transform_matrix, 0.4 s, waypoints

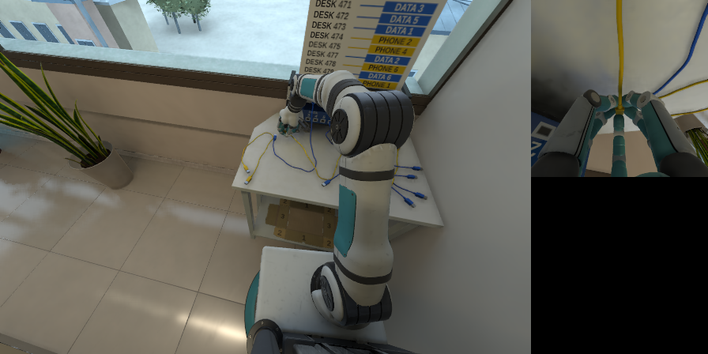R 698 159 50, 17 15 -97, 20 96 18, 17, tips 0 -13 145, 13 -3 146, 8 11 146, -15 18 145, -12 -4 146. Base. Camera 15 194 616, 58 5 -81, 9 -100 0
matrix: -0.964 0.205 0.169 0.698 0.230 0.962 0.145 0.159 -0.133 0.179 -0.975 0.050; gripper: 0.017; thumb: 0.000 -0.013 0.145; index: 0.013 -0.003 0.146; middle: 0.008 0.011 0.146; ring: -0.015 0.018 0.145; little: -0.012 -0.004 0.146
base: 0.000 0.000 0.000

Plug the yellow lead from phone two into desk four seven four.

matrix: -0.936 0.242 0.254 0.699 0.283 0.949 0.139 0.158 -0.208 0.202 -0.957 0.091; gripper: 0.002; thumb: 0.000 -0.005 0.140; index: -0.001 0.001 0.137; middle: -0.001 -0.002 0.137; ring: -0.006 0.007 0.139; little: 0.003 0.001 0.136
